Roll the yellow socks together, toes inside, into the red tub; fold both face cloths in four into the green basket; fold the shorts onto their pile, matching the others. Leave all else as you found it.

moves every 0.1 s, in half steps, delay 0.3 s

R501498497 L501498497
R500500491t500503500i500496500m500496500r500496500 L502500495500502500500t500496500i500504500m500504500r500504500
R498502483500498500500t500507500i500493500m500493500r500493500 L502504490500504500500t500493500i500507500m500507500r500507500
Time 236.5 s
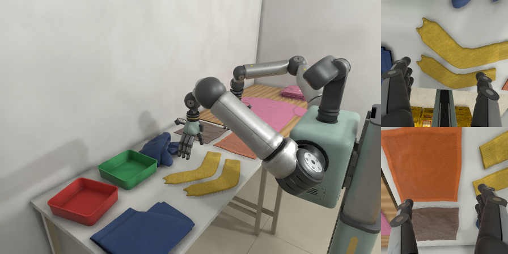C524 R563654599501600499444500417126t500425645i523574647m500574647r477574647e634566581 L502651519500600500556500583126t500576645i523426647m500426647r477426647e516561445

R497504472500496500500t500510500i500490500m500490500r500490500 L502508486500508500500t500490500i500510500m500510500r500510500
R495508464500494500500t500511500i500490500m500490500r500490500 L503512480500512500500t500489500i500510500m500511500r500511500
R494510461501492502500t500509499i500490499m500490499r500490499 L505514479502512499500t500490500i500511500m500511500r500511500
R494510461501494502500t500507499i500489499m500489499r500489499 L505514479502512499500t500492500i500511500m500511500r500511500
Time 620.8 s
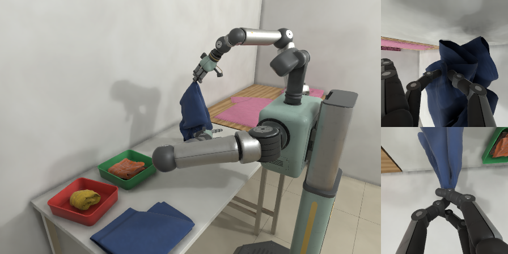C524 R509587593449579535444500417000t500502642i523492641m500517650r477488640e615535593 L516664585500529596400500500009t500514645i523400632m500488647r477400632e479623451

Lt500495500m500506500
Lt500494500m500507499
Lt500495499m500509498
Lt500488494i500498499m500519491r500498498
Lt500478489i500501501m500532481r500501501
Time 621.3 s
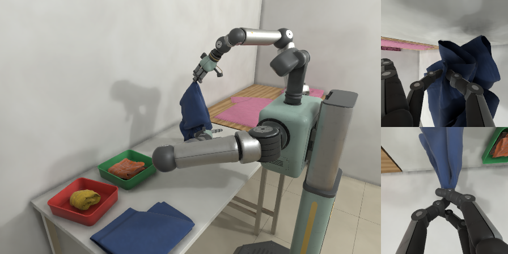C524 R509587593449579535444500417000t500502642i523492641m500517650r477488640e615535593 L516664585500530596400500500002t500511646i523400632m500491648r477400632e479623451

Lt500471483i500505504m500541471r500504504
Li500506505r500506505
Li500506505r500507505
Li500506505r500506505
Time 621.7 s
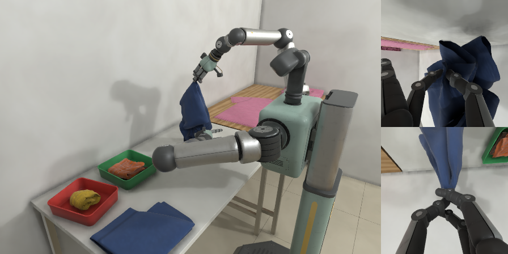C524 R509587593449579535444500417000t500502642i523492641m500517650r477488640e615535593 L516664585500530596400500500000t500510646i523400632m500492649r477402633e479623451

Li500506504
L501498497500502500500r500504503
R504502500 L499494489498506501500i500503502r500502501
R505506502499500498500 L495490478496508502500i500504503
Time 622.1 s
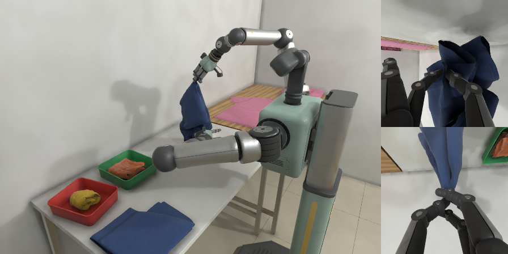C524 R509587593449579535444500417000t500502642i523492641m500517650r477488640e615535593 L516664585500530596400500500000t500510646i523407638m500492648r477408638e479623451

R507510505 L494486465496512502500i500505503
R508512507 L494484456494518501500i500502501
R510514506499500498500 L493482454494520501500i500499499
R510514506 L491482455494520501500i500501500
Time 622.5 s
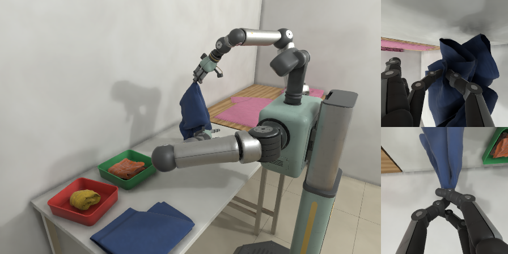C524 R509588593450579534444500417000t500502642i523492641m500517650r477488640e615536594 L516663581504531595400500505000t500510646i523412641m500492648r477414642e478619445

R508516507499500498500 L491482460492518502500
R508516507 L491480464490518503500i500504502
R508514507497500499500e499506507 L491480473490518503500i500504502e504462482
R508516507 L492478479489516505500i500504502
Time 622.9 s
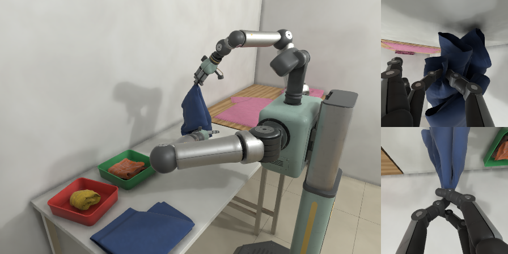C524 R510591595451580534444500417000t500502642i523492641m500517650r477488640e616537595 L514660573516535592401500517000t500510646i523414641m500492649r477415643e479614436

R510514506499500498500 L492478484488514508500
R511514508 L493478486487514509500i500503501
R508514507499500498500 L493478486488514506500
R508516507 L493476486488514506500i500502501
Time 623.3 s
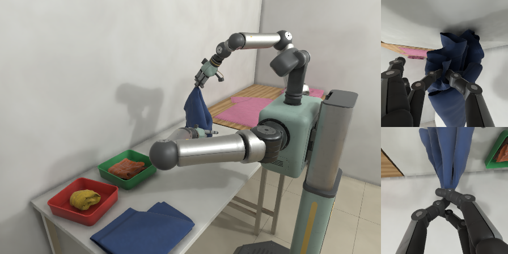C524 R512596597452581533444500417000t500502642i523492641m500517650r477488640e617538598 L511656566527543586405498531000t500510646i523419644m500492649r477415643e480604430

R508514507499500498500 L493476486488514506500
R509514509 L494476488488514508500
R511516508497500499500 L494478488488514508500i500501500
R510516506 L493476486486516507500
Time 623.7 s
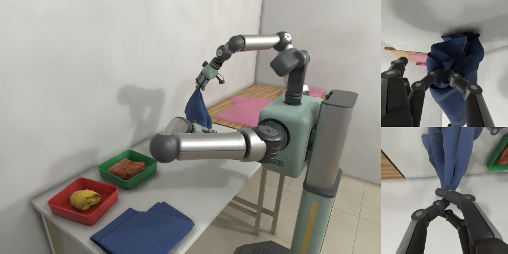C524 R513600598453582533444500417000t500502642i523492641m500517650r477488640e617540600 L509651563534552578409497541000t500510646i523421645m500492649r477415643e481598431

R508514507499500498500 L493476486486516507500
R508514507 L494476488488514508500
R508514507499500498500 L493476486488514508500
R508514507 L493478486488514506500
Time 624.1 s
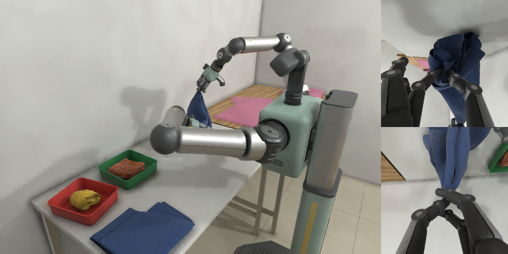C524 R514604600454583531444500417000t500502642i523492641m500517650r477488640e618542603 L507646559539561569414497552000t500510646i523423645m500492649r477415643e482591433

R508516507499500498500 L493476486488514506500
R510516506498500496500 L494476488488514508500
R507514505 L494480488488512508500
R507512505 L496484488489512505500
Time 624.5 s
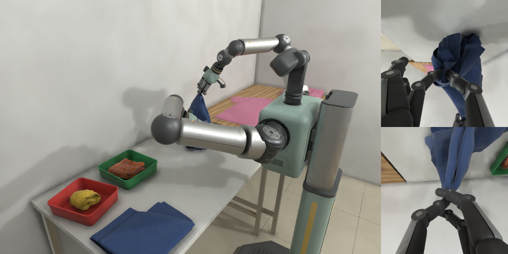C524 R515607602455583531444500417000t500502642i523492641m500517650r477488640e618543604 L506642557542568560420497560000t500510646i523422645m500492649r477415643e482586436

R506508504 L495484491491510505500
R505504502 L497488495495506503500
R504502500
L503498496498502501500
